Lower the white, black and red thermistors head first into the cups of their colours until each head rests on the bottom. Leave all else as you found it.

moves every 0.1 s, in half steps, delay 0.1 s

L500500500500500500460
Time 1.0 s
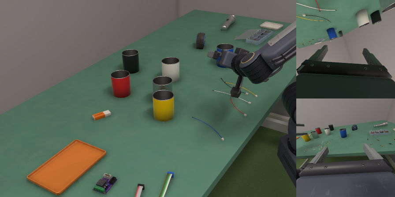C530 R673636559414515549550506586110e740567483 L560632526483531594409458497110e630564473

L512502496494496495460
L530510492483490488460
R502498499 L546520487471482479500
L552532485460474471500e633568561
L552542485452468464460e626584585
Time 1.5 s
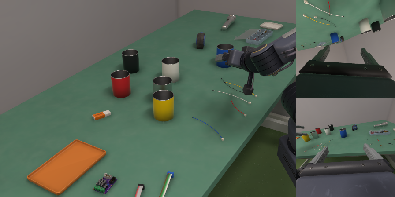C530 R674636559414515549550506586110e740567483 L569636524478551583405470493083e652573480

L547548486451464462460e601588591
L543552487451462462460e571584589
L540556487452460461472e549572581
L537558489455458461500e528546546
L531560491456458463500e509516515
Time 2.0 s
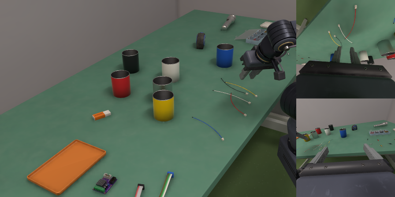C530 R674636559414515549550507586110e739567483 L580650521479587545406494467026e670592499

L522558496461464469500e490492503
L511554501473474478500e479480506
L507538502486484488500e481482505
L502516499496492495500e491490502
Le497496500
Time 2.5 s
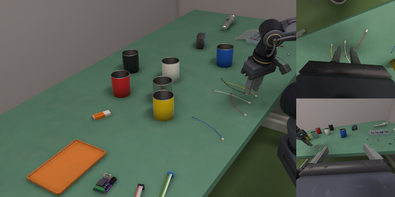C530 R674636559414515549550507586110e740567483 L583661521487597520414500449026e667590501

L499500498
hold
L498510501e492492493
L496526505e482478486
L495540509e475474491
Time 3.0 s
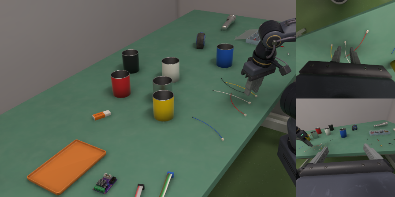C530 R674636559414515549550507586110e740567483 L583664522488597521414500449026e665588500

L495542509
L496536508
L496524505
L497514502
hold
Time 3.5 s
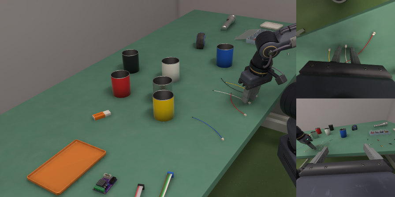C530 R674636559414515549550507586110e739567483 L582672524488597521414500449026e661585502

hold
L500498497500502500474
hold
L499500498
hold
hold
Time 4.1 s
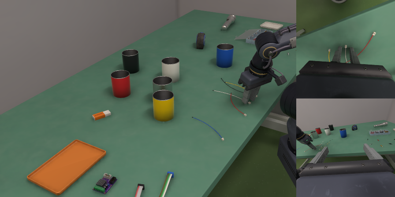C530 R674636559414515549550507586110e739567483 L582672524488597521414500449009e660584502

hold
hold
hold
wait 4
L508498484495506496500
L517496467487516493500
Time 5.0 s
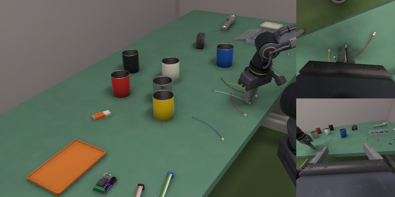C530 R674636559414515549550507586110e739567483 L582672524488597521414500450005e660584501

L525496448480524490500
L526494439477528490500
L523484442477526490500
L519468453478520491500
L510444467485514494500e521510481
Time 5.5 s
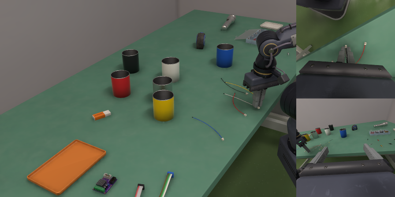C530 R674636559414515549550507586110e739567483 L588670511498600505405500469005e661583495

L504422479493510498500e522510476
L494408495e511502479
L482400509503502500500e495490486
L469396522
L458398530506500501500
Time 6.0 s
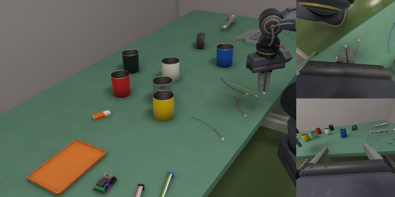C530 R674636559414515549550507586110e740567483 L587648509500600502403500475005e662582491

L447406539508500501500
L437412546510502503500
L432420550511502504500
L432432550512502503500
L432446550512500503500e432472517
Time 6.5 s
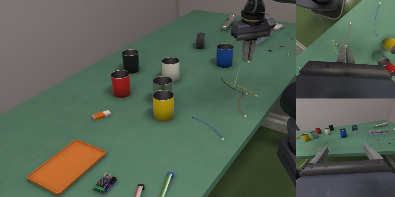C530 R674636559414515549550507586110e739567483 L573625520498600508403500476005e647573493

L431462548511500501500e433476514
L431478548511502504500e428472492
L434492546511502504500e429470479
L435498547512502503500e424472470
L434502548512502503500e419476474
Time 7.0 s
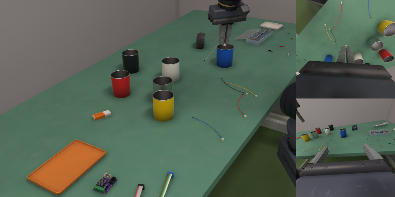C530 R673636559414515549550507586110e739567483 L556619533496598517403500477005e628565492

L435504547511502504500e416482469
L434506546511500504500e408484462
L435508547511502504500e395490455
L437508546510502503500e389498451
L443508544510502503500e389508451
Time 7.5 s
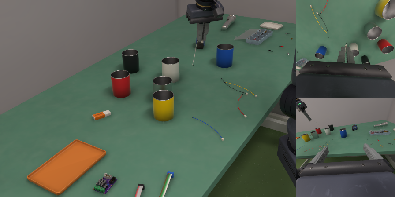C530 R673636559414515549550507586110e740567483 L539620545495596526402500479005e602562482

L453506534510500503500e395516449
L467504526e393524443
L476502518506500501500e400532446
L486498511504500502500e439524466
hold
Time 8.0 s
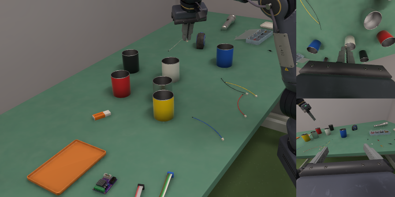C530 R673636559414515549550507586110e740567483 L529622553494595531402501479005e577568470

hold
hold
hold
hold
hold
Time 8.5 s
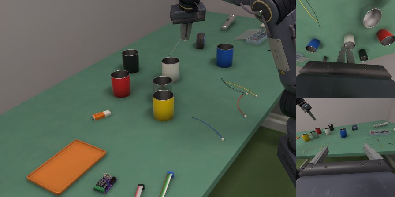C530 R673636559414515549550507586110e740567483 L529622553493595532402500479005e577568470

L502498496
hold
hold
hold
hold
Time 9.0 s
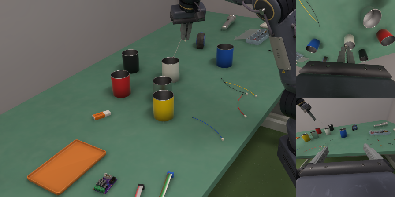C530 R673636559414515549550507586110e740567483 L529621553493595532402500479005e579568471

hold
hold
hold
hold
hold
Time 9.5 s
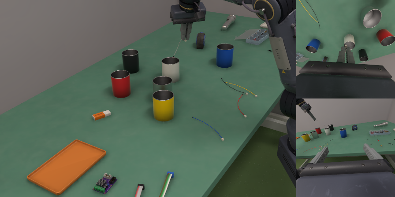C530 R673636559414515549550507586110e739567483 L529622553493595532402500479005e578568471

hold
hold
hold
hold
hold
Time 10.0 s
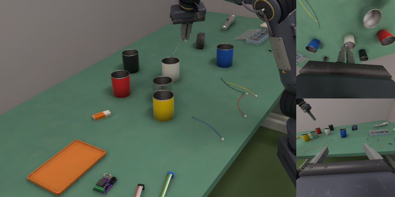C530 R673636559414515549550507586110e740567483 L529621553493595532402500479005e578568471

L500512503494500499500
L496530508489500496500
L491548517484500495500
L490554520479500496500
L491558522478500497500
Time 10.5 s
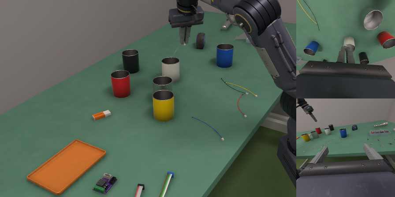C530 R673636559414515549550506586110e739567483 L528629555496597523402501479005e560578472

L490558523479500496500e449542552
L490552520482500496500e467530556
L492546519482500496500e479524554
L494534512486500498500e487518543
L497524510490500497500e492514532
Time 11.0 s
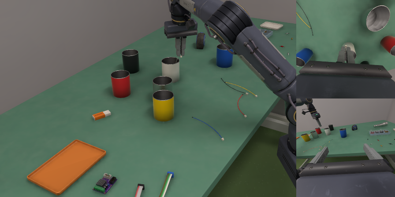C530 R673636559414515549550506586110e740567483 L525643561499600505402500479005e552586485

L498512504
hold
hold
hold
hold
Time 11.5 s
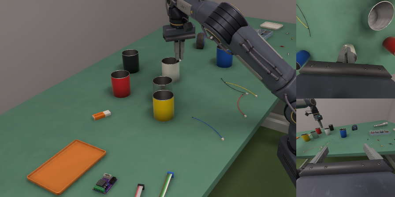C530 R673636559414515549550507586110e740567483 L525645562500600502402501479005e551587487

hold
hold
hold
hold
hold
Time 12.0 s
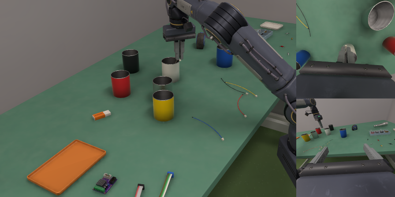C530 R673636559414515549550507586110e739567483 L525645562500600502402501479005e551587487

L502496499498500501521
hold
hold
hold
hold
